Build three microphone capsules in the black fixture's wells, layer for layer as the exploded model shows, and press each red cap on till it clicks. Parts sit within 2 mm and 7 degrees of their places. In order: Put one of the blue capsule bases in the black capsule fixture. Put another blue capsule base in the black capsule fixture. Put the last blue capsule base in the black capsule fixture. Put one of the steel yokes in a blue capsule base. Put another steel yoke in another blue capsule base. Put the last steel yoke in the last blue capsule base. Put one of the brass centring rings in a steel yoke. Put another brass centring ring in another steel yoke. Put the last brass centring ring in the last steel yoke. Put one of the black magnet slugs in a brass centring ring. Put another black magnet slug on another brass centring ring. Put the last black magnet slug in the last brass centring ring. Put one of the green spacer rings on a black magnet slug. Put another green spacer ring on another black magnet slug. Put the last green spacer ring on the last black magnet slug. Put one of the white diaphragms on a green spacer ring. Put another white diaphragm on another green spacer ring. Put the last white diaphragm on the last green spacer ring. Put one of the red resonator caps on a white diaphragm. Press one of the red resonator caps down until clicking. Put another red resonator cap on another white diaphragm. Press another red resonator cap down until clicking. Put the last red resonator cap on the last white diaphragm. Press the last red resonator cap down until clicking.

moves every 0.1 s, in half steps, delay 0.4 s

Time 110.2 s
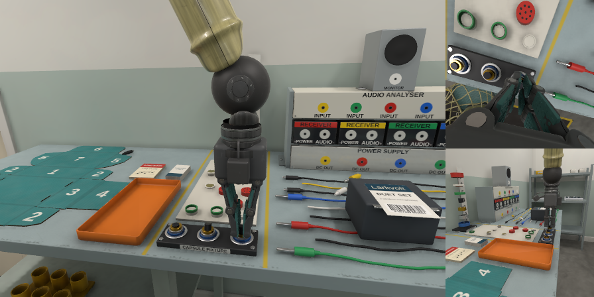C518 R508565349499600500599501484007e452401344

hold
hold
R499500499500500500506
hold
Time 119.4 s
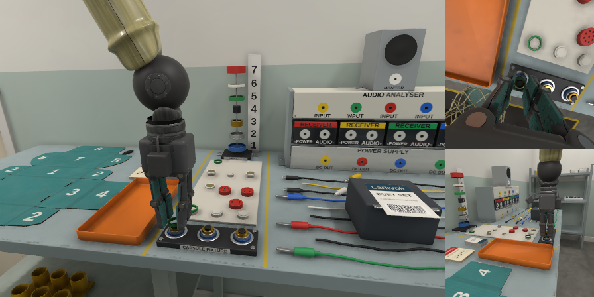C518 R477564354500600500599500483024e424399341

hold
hold
R499504499500500500505
hold
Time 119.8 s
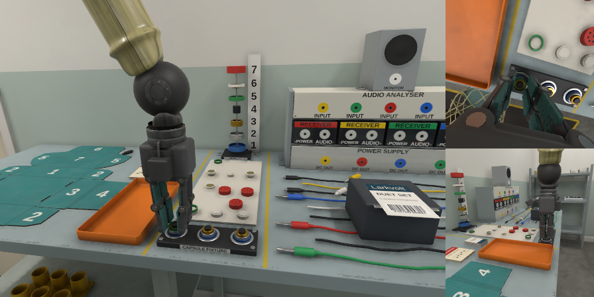C518 R477566354500600500599500483024e426400343

hold
hold
R500498500
hold
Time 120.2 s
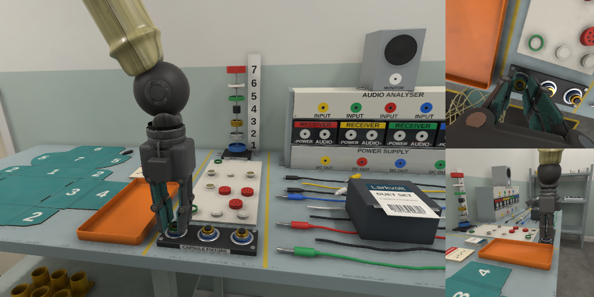C518 R477566354499600500599501483028e426400343

hold
hold
R499486499
R501474504
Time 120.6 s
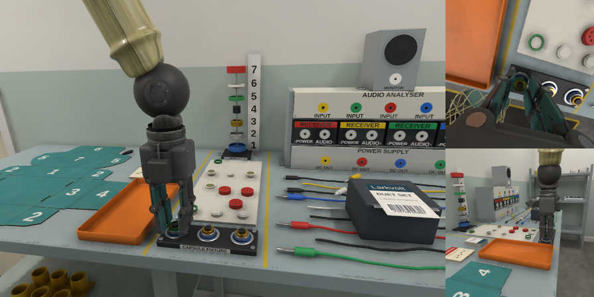C518 R477567354499600500599500483029e427401343

R506484528
R514500558e478526517
R518512576e481538529
R520512577e484540531
R514506558
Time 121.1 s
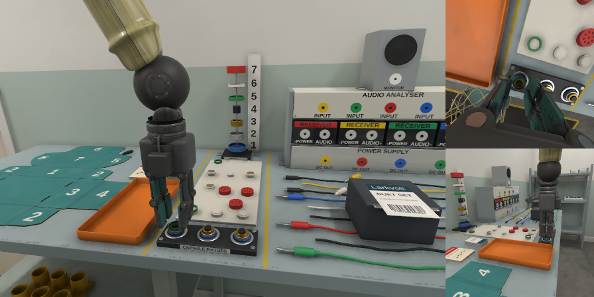C518 R478563355499600500599501483029e424400341

R508502535
R505500515
hold
hold
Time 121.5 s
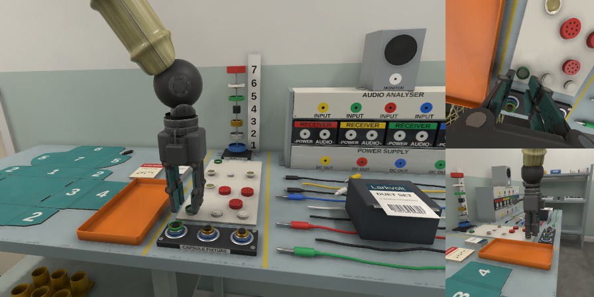C518 R481565371499600499599500483029e419407347

hold
hold
hold
R499508499
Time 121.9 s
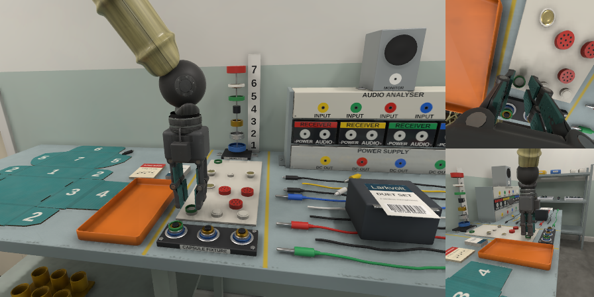C518 R482566374499600500599500483029e418410349

R497514497
R499514499
R499512499
hold
R500502500
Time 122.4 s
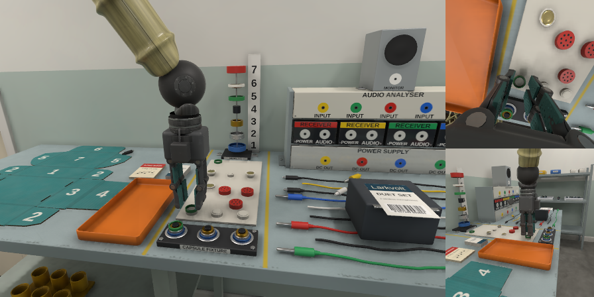C518 R482566374500600500599500483029e418410349

hold
R500500500501500499494
hold
hold
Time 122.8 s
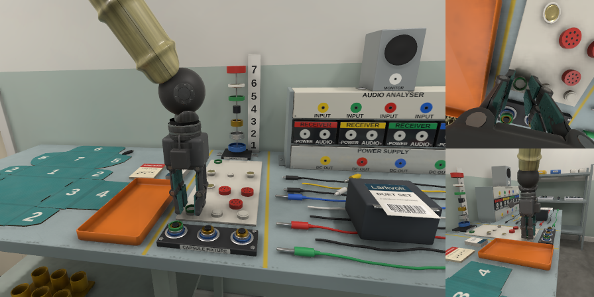C518 R482569373500600500599500483029e419411350

hold
hold
hold
R500480500e491488489
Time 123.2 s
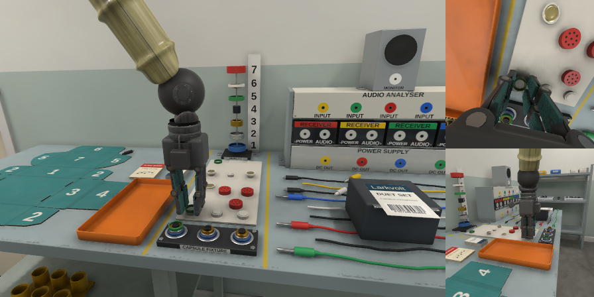C518 R482569374500600500599500483024e420411350

R501462499e486478480
R512466484e500478483
R528482468e525482491
R542492462e542484494
R543494464e545484496
R529494470e532490498
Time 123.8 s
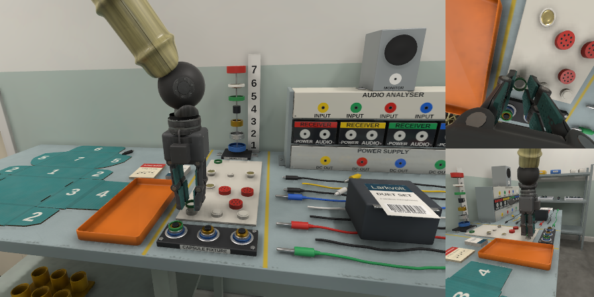C518 R482565374500600501599500483024e418409348

R518494481e518494498
R507498493e507500498
Re501502501
hold
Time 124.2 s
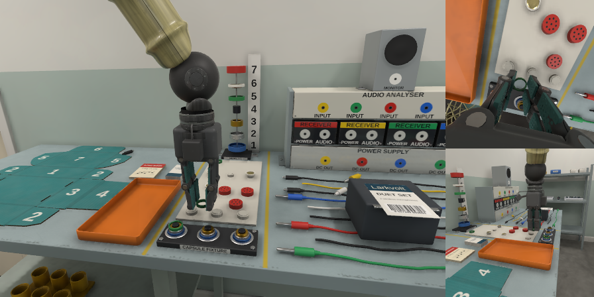C518 R490562366500600501599500483024e426405346

hold
hold
R501500484
R499500469
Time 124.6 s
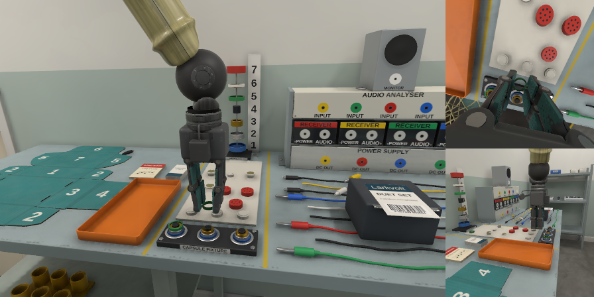C518 R492562364500600501599500483024e429404346

R498502456e527484487
R499504452e532482487
R499506460e532486490
R499506469e528490494
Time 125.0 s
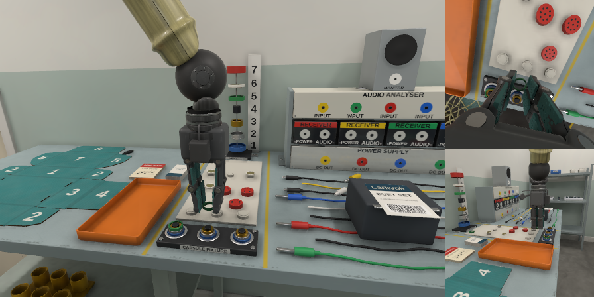C518 R493562363500600500599500483024e429403346

R498508482e518496498
R500506492e513502501
R500508497e510504504
R500510500e510506504
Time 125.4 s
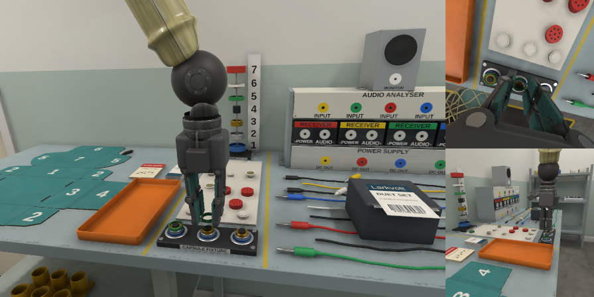C518 R492563354500600501599500483024e436400343

R500510500e509506506
R500508500e509506506
R499504501e507502504
Re503502500
